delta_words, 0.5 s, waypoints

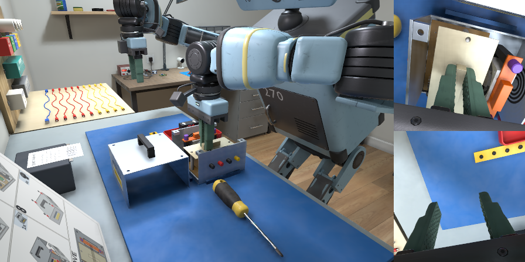R -194 165 811, 0 100 1, 49 0 -87, 50. L 21 282 564, 0 100 0, -48 0 88, 11. Base. Camera 365, 0 40 92, 100 1 0

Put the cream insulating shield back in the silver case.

R right 0 L down 7 tipaway 0 close 11 B500500500
